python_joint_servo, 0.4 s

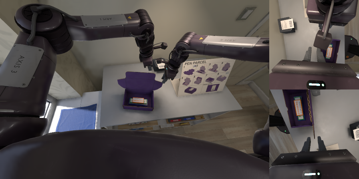R joints 103 32 -122 86 -59 18 57, 540 -164 1003, -1 15 -99, 100 -3 -2, 24. L joints 102 8 -106 74 -62 14 71, 570 -60 1087, 13 -25 -96, -99 -3 -13, 18. Torso joints 843. Base. Camera 126 4 1539, 52 4 -86, 8 -100 0
right.servo_j([1.805, 0.567, -2.131, 1.508, -1.034, 0.316, 0.997])
right.gripper.move(0.024)
left.servo_j([1.785, 0.144, -1.847, 1.297, -1.089, 0.237, 1.238])
left.gripper.move(0.018)
torso.move(0.843)
base.move(0.000, 0.000, 0.000)

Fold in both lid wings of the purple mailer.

right.servo_j([1.740, 0.551, -2.127, 1.501, -0.993, 0.254, 1.037])
right.gripper.move(0.000)
left.servo_j([1.744, 0.152, -1.858, 1.324, -1.059, 0.184, 1.246])
